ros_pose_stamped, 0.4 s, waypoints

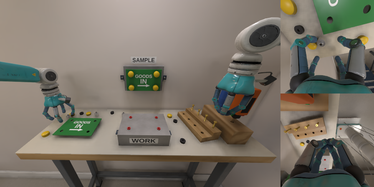R 430 -283 161, 0 0 -100, -70 72 0, 0, tips 0 -7 123, 7 0 124, 0 7 123, -7 0 124. L 569 414 32, 1 -1 -100, -88 -48 0, 72, tips 0 43 123, 42 0 123, 0 -43 123, -42 0 123. Base. Head 0 25. Camera 169 0 348, 91 0 -42, 0 -100 0
right_pose: {position: {x: 0.4304, y: -0.2832, z: 0.1607}, orientation: {x: 0.377, y: -0.926, z: 0.000, w: 0.002}}
right_gripper: {position: 0.0004}
right_thumb: {thumb_x: 0.0000, thumb_y: -0.0068, thumb_z: 0.1234}
right_index: {index_x: 0.0073, index_y: 0.0000, index_z: 0.1242}
right_middle: {middle_x: 0.0000, middle_y: 0.0070, middle_z: 0.1235}
right_ring: {ring_x: -0.0074, ring_y: 0.0000, ring_z: 0.1239}
left_pose: {position: {x: 0.5692, y: 0.4141, z: 0.0316}, orientation: {x: 0.860, y: -0.511, z: 0.006, w: 0.001}}
left_gripper: {position: 0.0716}
left_thumb: {thumb_x: 0.0000, thumb_y: 0.0425, thumb_z: 0.1234}
left_index: {index_x: 0.0421, index_y: 0.0000, index_z: 0.1229}
left_middle: {middle_x: 0.0000, middle_y: -0.0425, middle_z: 0.1230}
left_ring: {ring_x: -0.0421, ring_y: 0.0000, ring_z: 0.1229}
base: {forward: 0.0000, left: 0.0000, turn_left: 0.000}
head: {pan: 0.000, tilt: 0.436}

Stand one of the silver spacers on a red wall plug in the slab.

right_pose: {position: {x: 0.4304, y: -0.2832, z: 0.1602}, orientation: {x: 0.377, y: -0.926, z: 0.000, w: 0.002}}
right_gripper: {position: 0.0000}
right_thumb: {thumb_x: 0.0000, thumb_y: -0.0027, thumb_z: 0.1209}
right_index: {index_x: 0.0001, index_y: 0.0000, index_z: 0.1210}
right_middle: {middle_x: 0.0000, middle_y: 0.0003, middle_z: 0.1198}
right_ring: {ring_x: -0.0007, ring_y: 0.0000, ring_z: 0.1204}
left_pose: {position: {x: 0.5686, y: 0.4151, z: 0.0182}, orientation: {x: 0.860, y: -0.511, z: 0.006, w: 0.001}}
left_gripper: {position: 0.0489}
left_thumb: {thumb_x: 0.0000, thumb_y: 0.0302, thumb_z: 0.1235}
left_index: {index_x: 0.0301, index_y: 0.0000, index_z: 0.1229}
left_middle: {middle_x: 0.0000, middle_y: -0.0303, middle_z: 0.1230}
left_ring: {ring_x: -0.0302, ring_y: 0.0000, ring_z: 0.1229}
head: {pan: -0.001, tilt: 0.436}
